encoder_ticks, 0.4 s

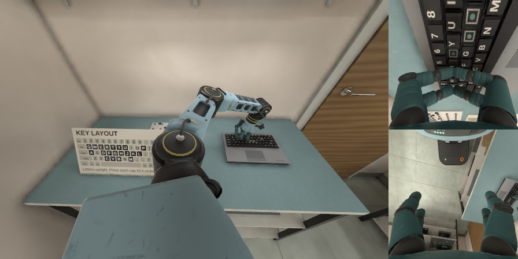R joints 144 19 -89 95 144 -101 -8, 285 -6 1236, 0 0 -100, 0 100 0, 112, tips 19 -66 131, 19 66 131, -19 66 131, -19 -66 131. L joints 82 66 -101 62 -89 87 -109, 436 542 826, -27 7 -96, -26 -97 0, 0, tips 19 6 109, 19 -6 109, -19 -6 110, -19 6 110. Torso joints 668. Base. Head 77 42. Camera 71 83 1374, 16 72 -68, 98 -22 0
3689,2260,1030,3128,3682,895,1960,112,19,-66,131,19,66,131,-19,66,131,-19,-66,131,2978,2793,896,2748,1032,3036,811,0,19,6,109,19,-6,109,-19,-6,110,-19,6,110,668,0,0,2048,2928,2531

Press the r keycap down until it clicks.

3687,2254,1028,3121,3680,893,1957,112,19,-66,131,19,66,131,-19,66,131,-19,-66,131,2961,2779,894,2724,1037,3022,802,0,19,-1,103,19,5,100,-19,7,99,-19,-7,99,668,0,0,2048,2927,2531
